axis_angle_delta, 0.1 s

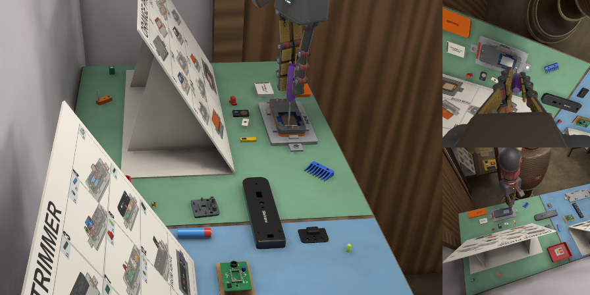R 373 -341 920, 0 0 -100, -16 99 0, 14. Base. Camera 839 571 1418, -29 -80 -53, -94 33 2

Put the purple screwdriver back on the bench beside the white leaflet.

position: -0.1 0.0 0.2; rotation: -0.47 -0.87 -0.16 0.3; gripper: 0.5
base: 0.0 0.0 0.0
